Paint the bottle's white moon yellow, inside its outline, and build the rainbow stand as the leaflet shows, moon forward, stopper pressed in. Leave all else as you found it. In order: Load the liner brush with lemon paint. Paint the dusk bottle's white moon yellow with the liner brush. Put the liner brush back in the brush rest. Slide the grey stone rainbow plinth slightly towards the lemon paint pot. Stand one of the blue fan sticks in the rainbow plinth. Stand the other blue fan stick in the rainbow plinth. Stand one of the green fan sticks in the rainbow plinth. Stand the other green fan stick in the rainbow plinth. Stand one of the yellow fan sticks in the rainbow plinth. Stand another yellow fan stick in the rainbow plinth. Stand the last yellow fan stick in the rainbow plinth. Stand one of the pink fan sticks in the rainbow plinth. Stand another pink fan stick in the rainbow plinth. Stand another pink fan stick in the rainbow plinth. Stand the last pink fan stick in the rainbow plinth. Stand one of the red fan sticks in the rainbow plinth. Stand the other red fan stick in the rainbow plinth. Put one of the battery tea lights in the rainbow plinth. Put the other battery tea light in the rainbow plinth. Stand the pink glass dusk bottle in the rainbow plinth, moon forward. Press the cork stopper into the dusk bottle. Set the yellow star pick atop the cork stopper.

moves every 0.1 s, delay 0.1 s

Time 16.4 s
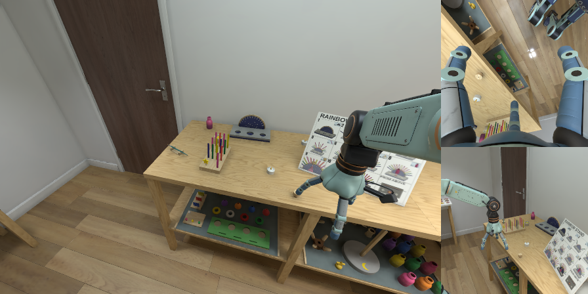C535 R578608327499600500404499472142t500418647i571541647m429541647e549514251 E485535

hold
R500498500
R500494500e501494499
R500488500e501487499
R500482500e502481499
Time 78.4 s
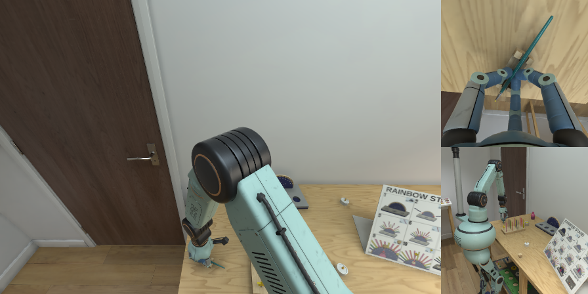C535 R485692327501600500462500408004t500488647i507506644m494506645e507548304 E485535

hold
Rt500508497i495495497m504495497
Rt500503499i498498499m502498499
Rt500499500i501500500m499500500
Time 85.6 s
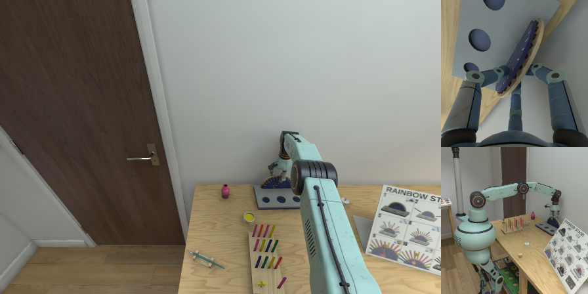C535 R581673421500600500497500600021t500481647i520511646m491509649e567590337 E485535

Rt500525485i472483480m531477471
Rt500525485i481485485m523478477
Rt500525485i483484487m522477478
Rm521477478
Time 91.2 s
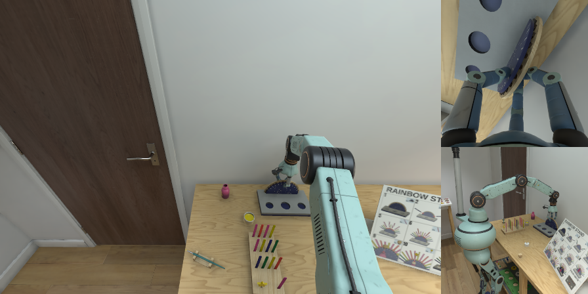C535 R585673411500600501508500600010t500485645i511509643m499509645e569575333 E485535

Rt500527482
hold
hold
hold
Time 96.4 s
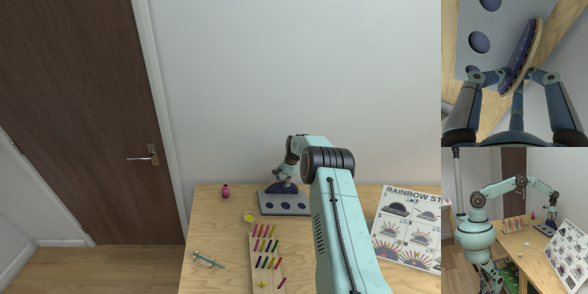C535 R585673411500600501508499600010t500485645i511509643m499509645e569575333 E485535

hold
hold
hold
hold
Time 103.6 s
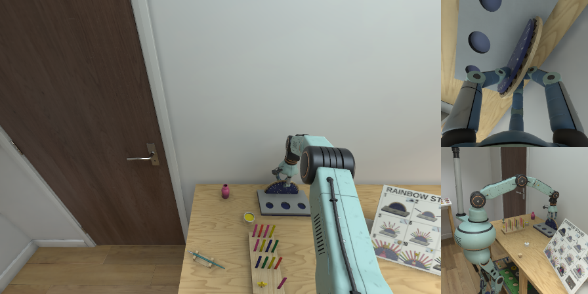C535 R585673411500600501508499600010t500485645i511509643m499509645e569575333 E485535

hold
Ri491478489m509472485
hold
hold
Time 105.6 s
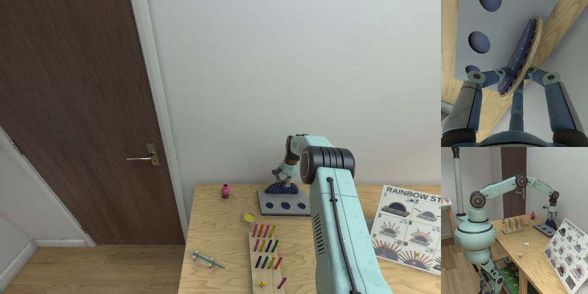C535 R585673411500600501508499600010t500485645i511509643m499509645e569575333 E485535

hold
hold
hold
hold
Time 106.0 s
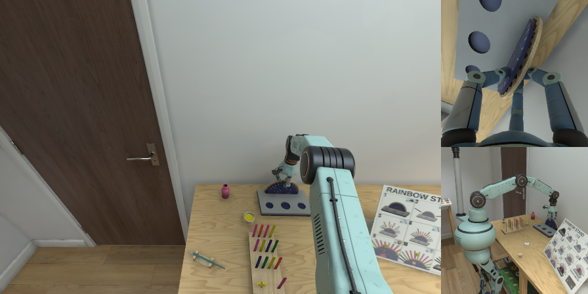C535 R585673411500600501508499600010t500485645i511509643m499509645e569575333 E485535

hold
hold
hold
hold
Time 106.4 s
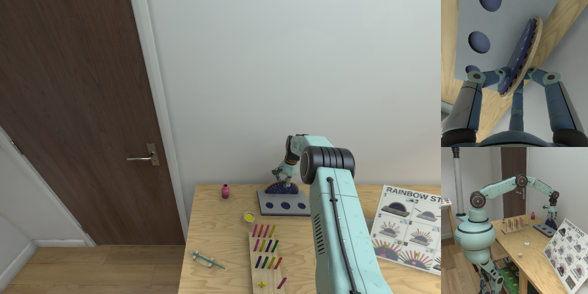C535 R585673411500600501508499600010t500485645i511509643m499509645e569575333 E485535

hold
hold
hold
hold
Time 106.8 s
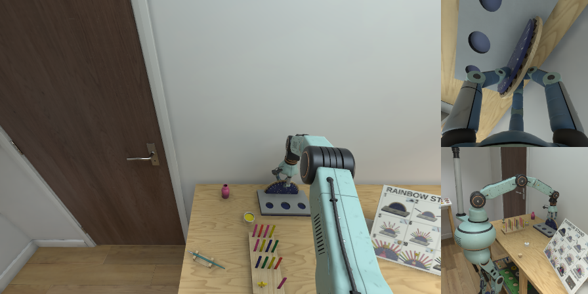C535 R585673411500600501508499600010t500485645i511509643m499509645e569575333 E485535

hold
hold
hold
hold
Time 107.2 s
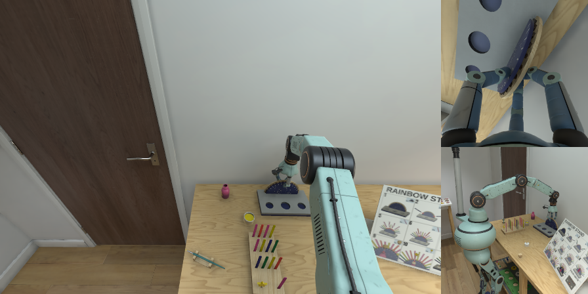C535 R585673411500600501508499600010t500485645i511509643m499509645e569575333 E485535

hold
hold
hold
hold
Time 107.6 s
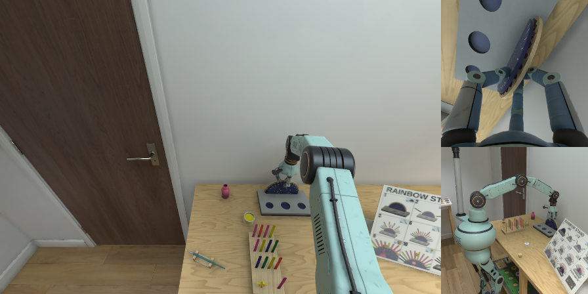C535 R585673411500600501508499600010t500485645i511509643m499509645e569575333 E485535

hold
hold
hold
hold
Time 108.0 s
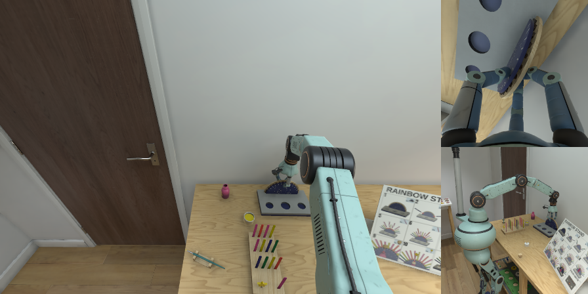C535 R585673411500600501508499600010t500485645i511509643m499509645e569575333 E485535

hold
hold
hold
hold
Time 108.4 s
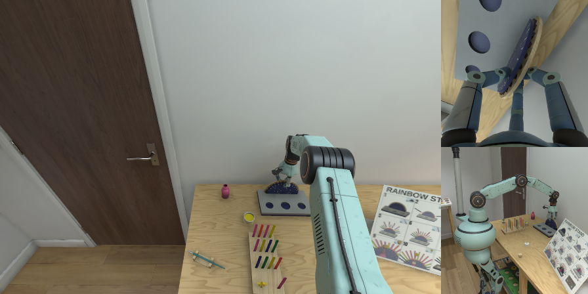C535 R585673411500600501508499600010t500485645i511509643m499509645e569575333 E485535

hold
hold
hold
hold
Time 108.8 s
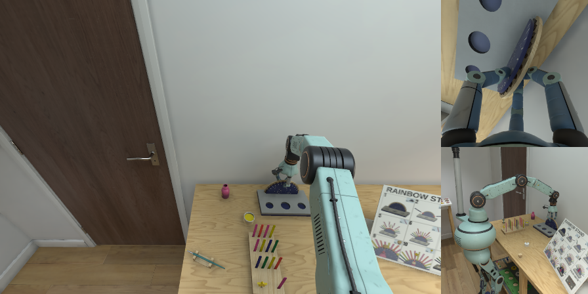C535 R585673411500600501508499600010t500485645i511509643m499509645e569575333 E485535

hold
hold
hold
hold
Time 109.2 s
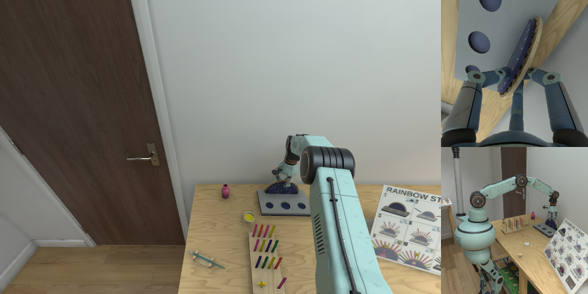C535 R585673411500600501508499600010t500485645i511509643m499509645e569575333 E485535

hold
hold
hold
hold
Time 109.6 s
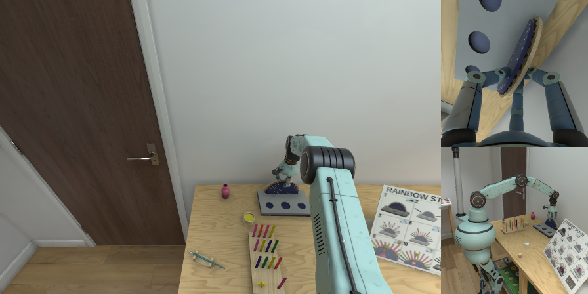C535 R585673411500600501508499600010t500485645i511509643m499509645e569575333 E485535

hold
hold
hold
hold
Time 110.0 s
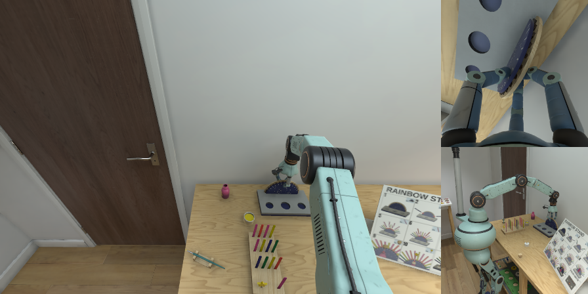C535 R585673411500600501508499600010t500485645i511509643m499509645e569575333 E485535

hold
hold
hold
hold
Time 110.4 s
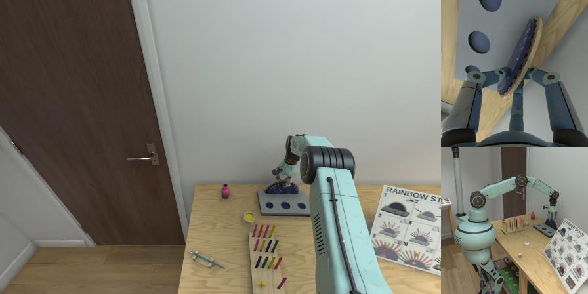C535 R585673411500600501508499600010t500485645i511509643m499509645e569575333 E485535

hold
hold
hold
hold
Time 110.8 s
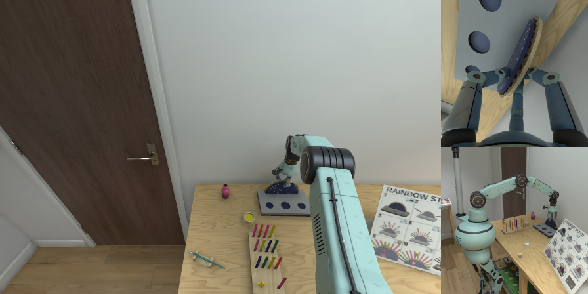C535 R585673411500600501508499600010t500485645i511509643m499509645e569575333 E485535

hold
hold
hold
hold
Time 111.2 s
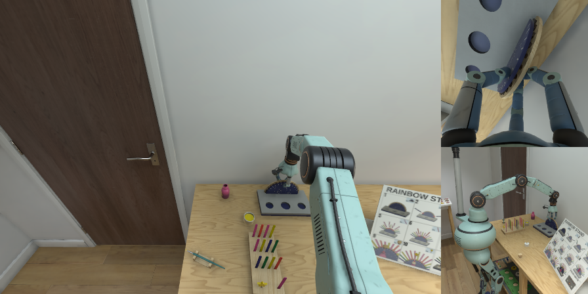C535 R585673411500600501508499600010t500485645i511509643m499509645e569575333 E485535

hold
hold
hold
hold
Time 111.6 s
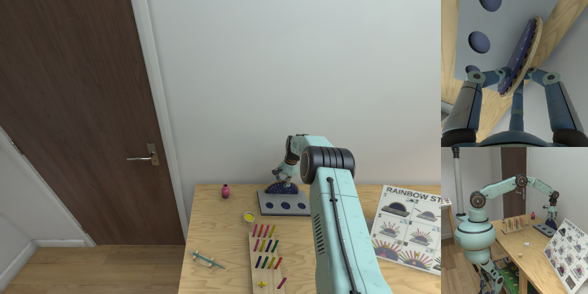C535 R585673411500600501508499600010t500485645i511509643m499509645e569575333 E485535

hold
hold
hold
hold
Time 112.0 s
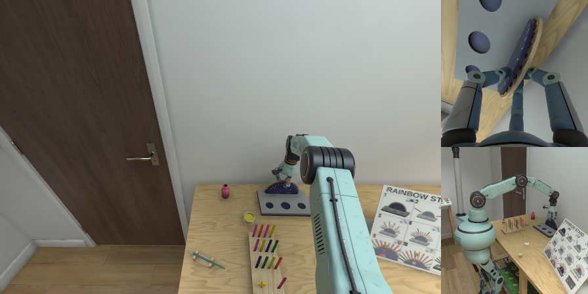C535 R585673411500600501508499600010t500485645i511509643m499509645e569575333 E485535

hold
hold
hold
hold
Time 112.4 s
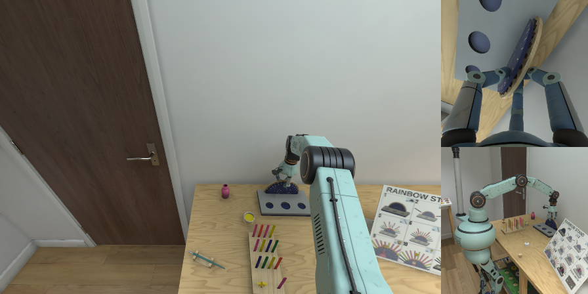C535 R585673411500600501508499600010t500485645i511509643m499509645e569575333 E485535

R500499499500500500500
hold
hold
hold
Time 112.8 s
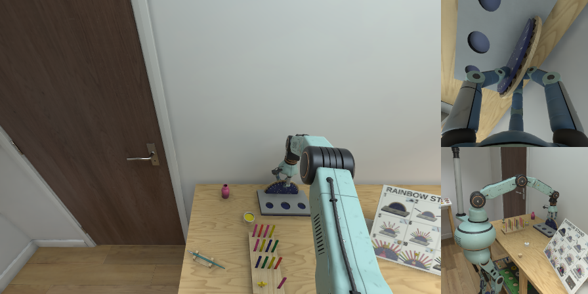C535 R585673412500600501508499600009t500484645i511508643m499508645e569575333 E485535

R500500499500500500500
hold
hold
hold
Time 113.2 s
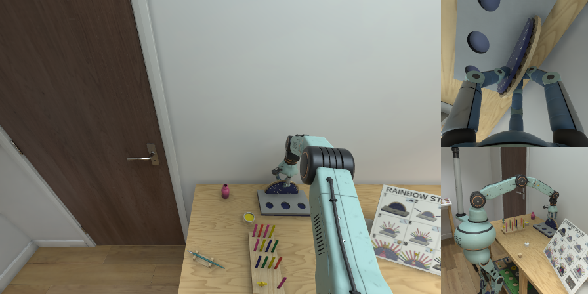C535 R585673412500600501508499600009t500484645i511508643m499508645e569575333 E485535

Ri492479489m509473485
R500500500500500500500i493479489m508473485
Ri493480490m508473486
hold
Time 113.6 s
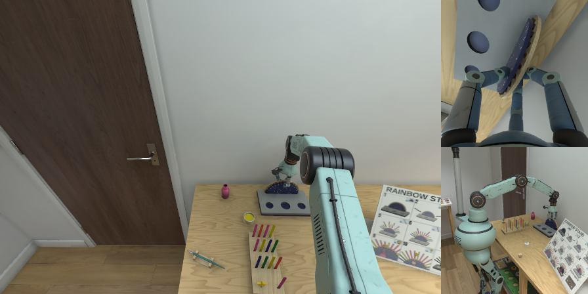C535 R585673412500600501508499600009t500483646i511507643m499508645e569575333 E485535

hold
Rt500520489i494489494m505482492
Rt500505498i501497499m499496499
Rt500498500i504501500m497501500
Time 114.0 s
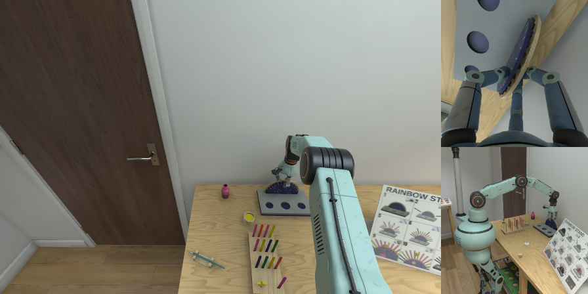C535 R585673412500600501509499600009t500483646i511507643m499507645e569575333 E485535

Rt500497500i505501500m495501500
Rt500494500i508503501m490503500
Rt500490500i512505502m479507500
Rt500494501i511505503m478507501
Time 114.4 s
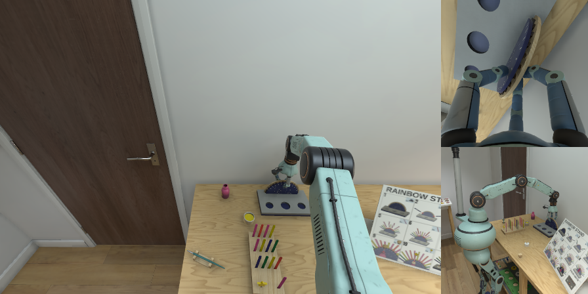C535 R585673412500600501508499600018t500479646i516509643m495510645e569575333 E485535

Rt500499500i504502502m485503501
R500496499m495499501
R501485497499499500500t500501500i498499501m501497501
R500476495499500499500t500507501i495497501m505496501
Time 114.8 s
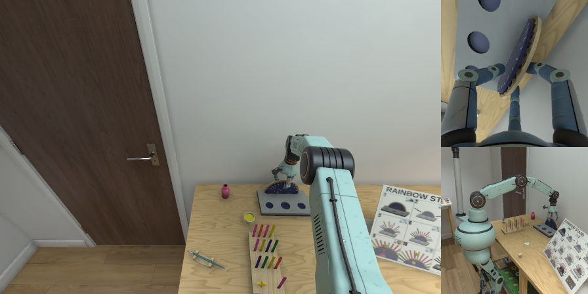C535 R585673412500600501508499600039t500474646i524513646m475515646e569575333 E485535

R498473492499501498500t500510500i490495500m510494500
R493476486498504497500t500501500i497499499m503497499
R486481473497508494500t500501498i494495496m506493496
R480485462498512490500t500507497i490494495m510494495
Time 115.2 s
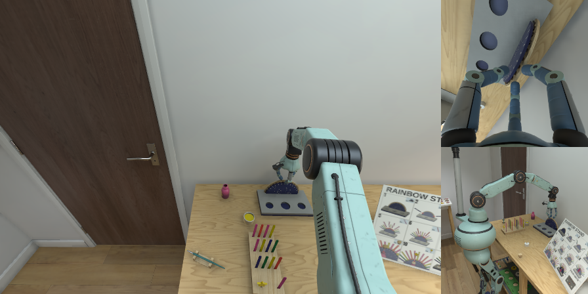C535 R585664409502600500509500600027t500482647i519512647m480513648e567566329 E485535

R475488454498514487500t500500501i501500501m500500501
R473490451498515486500t500501501i500500502m500500502
R471492448498516486500t500498501i503502502
R471495448499516485500t500509496i490494495m511494495
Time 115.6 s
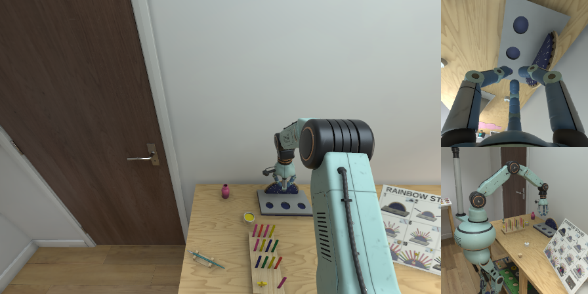C535 R575657389519598495530499596020t500482646i515509645m484509646e556548320 E485535

R472499449499516485500t500501500i499500500m501499500
R472502449500516485500t500506497i492495496m509495495
R472505449501515485500t500497502i503502502m498501502
R472508450502514485500t500503499i495497498m505497498
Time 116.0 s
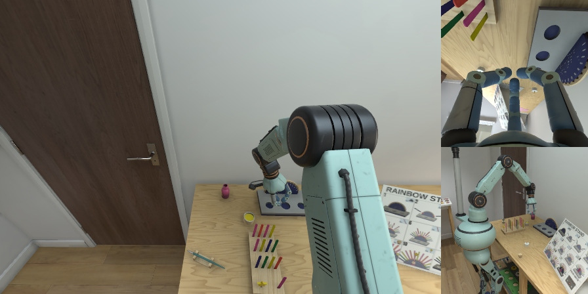C535 R564656366539592489550489586010t500486645i510506644m489506644e545538310 E485535

R473510453503513486500t500496502i504502503m496502503
R476510458502511488500t500497502i504502503m496503503
R482509468502509491500t500497502i505503503m495503503
R489506480501506494500
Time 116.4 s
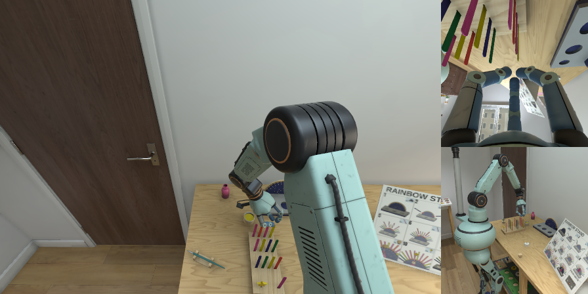C535 R553659346554582484561474575012t500485646i511506645m489506646e534537307 E485535

hold
R499501498
hold
R500500500500500500500
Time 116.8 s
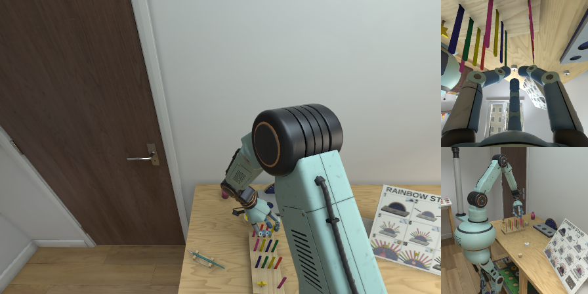C535 R550661341558580482563470571016t500484647i514508647m487508647e531538307 E485535

R500500500
hold
hold
hold
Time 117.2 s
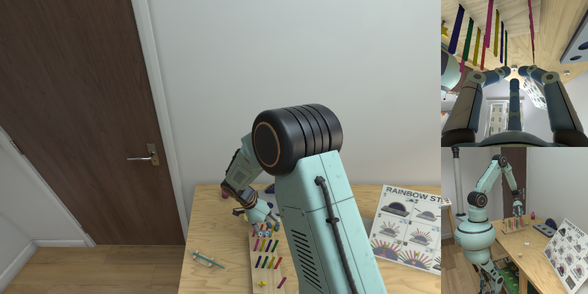C535 R550661341558580482563470571016t500484647i514508647m487508647e531538307 E485535

hold
hold
hold
hold
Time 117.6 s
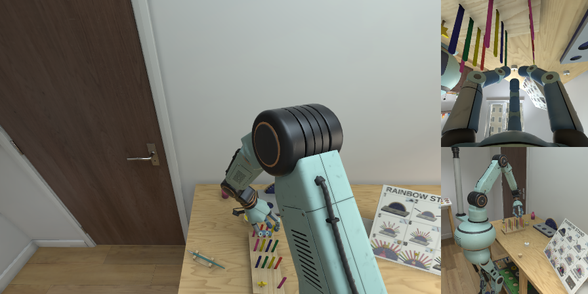C535 R550661341558580482563470571016t500484647i514508647m487508647e531538307 E485535

R500504493500493500500
R500508486500486501500
R500509483500484501500
R500510484500485500500
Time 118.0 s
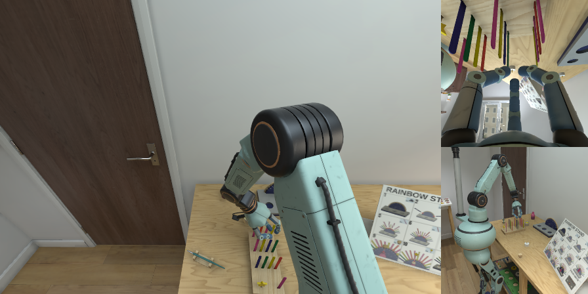C535 R551662339559580486558470576016t500484647i514508647m487508647e530537305 E485535

R500514491500491499500
R499516497500496500500
R499510500
R500503500
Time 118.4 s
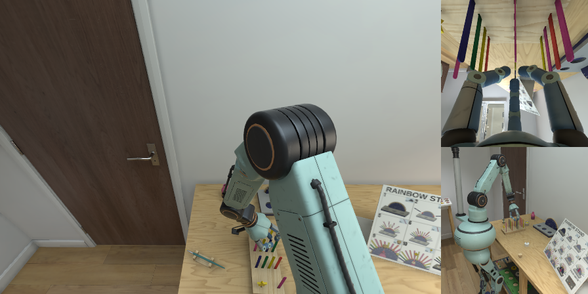C535 R551668334561579497544470585016t500484647i514508647m487508647e527538305 E485535

hold
Rt500505500i496497500m505497500
hold
Rt500505500i495497500m505497500
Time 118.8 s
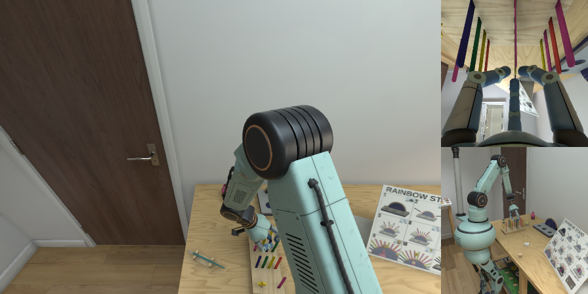C535 R551669334560580497544470585014t500485647i513508647m487508647e527538306 E485535

Rt500505500i495497500m505497500
Rt500505500i495498500m505497500
Rt500505500i495497500
Rt500502498i496498497m504497497
